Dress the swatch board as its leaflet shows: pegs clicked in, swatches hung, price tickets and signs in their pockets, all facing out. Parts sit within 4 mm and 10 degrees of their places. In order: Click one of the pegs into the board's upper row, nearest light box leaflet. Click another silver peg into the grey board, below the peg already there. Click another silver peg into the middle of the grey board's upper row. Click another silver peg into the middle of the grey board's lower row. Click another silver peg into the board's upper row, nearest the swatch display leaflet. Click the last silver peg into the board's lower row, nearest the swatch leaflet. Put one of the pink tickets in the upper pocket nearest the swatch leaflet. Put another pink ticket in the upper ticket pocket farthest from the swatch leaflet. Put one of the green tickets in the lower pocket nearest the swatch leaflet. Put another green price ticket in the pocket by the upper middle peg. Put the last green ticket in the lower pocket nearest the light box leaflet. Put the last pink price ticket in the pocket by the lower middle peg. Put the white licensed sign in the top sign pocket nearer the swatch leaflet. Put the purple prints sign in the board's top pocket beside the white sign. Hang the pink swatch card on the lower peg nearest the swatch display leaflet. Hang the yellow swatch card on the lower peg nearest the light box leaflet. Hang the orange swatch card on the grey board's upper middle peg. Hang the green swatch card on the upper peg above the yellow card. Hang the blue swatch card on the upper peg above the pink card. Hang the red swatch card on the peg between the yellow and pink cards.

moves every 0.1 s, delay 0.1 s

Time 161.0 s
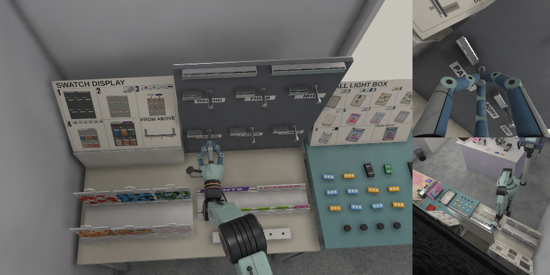C566 R502801380494500600586450505009t500488645i511506645m488506645e520724282

R500500499
R500500497
hold
hold
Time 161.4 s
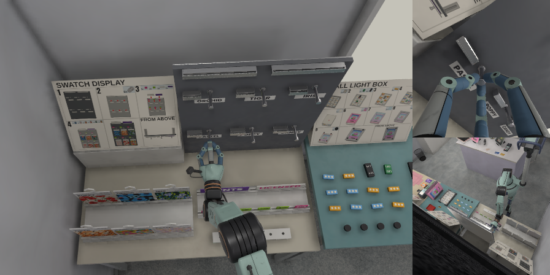C566 R502801380494500600586450505009t500488645i511506646m489507645e520723282

hold
Rt500510495i488493493m513492493
R500500499t500501500i499500500m501500500
Rt500498500i502501500m498501500
Rt500496500i503502500m497502500
Rt500496499i503502499m497502499
